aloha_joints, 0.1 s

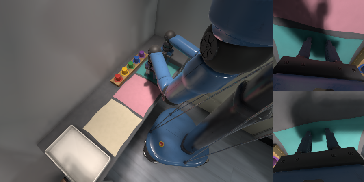R joints 11 -8 105 0 -97 -100, 382 -276 13, 0 0 -100, -100 3 0, 40. L joints -45 12 83 0 -94 -47, 386 -85 14, 0 0 -100, 100 -3 0, 41. Torso joints 713. Base. Camera 107 490 748, 33 -46 -83, -82 -58 -1
[-0.778, 0.206, 1.440, -0.003, -1.646, -0.821, 0.43, 0.194, -0.135, 1.834, -0.004, -1.697, -1.738, 0.43, 0.713, 0.000, 0.000, 0.000]

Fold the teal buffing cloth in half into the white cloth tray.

[-0.778, 0.206, 1.437, -0.003, -1.643, -0.821, 0.37, 0.194, -0.135, 1.830, -0.004, -1.694, -1.738, 0.36, 0.713, 0.000, 0.000, 0.000]
